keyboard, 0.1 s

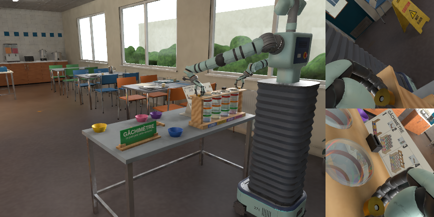R 690 359 2141, 1 100 -1, -93 1 36, 23, tips 12 21 105, 18 57 106, 3 57 105. L 277 359 1806, 1 100 0, -81 1 59, 22, tips 13 -23 104, 18 -57 105, 4 -58 105. Base. Camera 621, 0 25 97, 100 1 0

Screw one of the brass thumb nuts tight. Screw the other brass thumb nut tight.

R> e11 x15 index -1 -1 0 L> w1 e11 x15
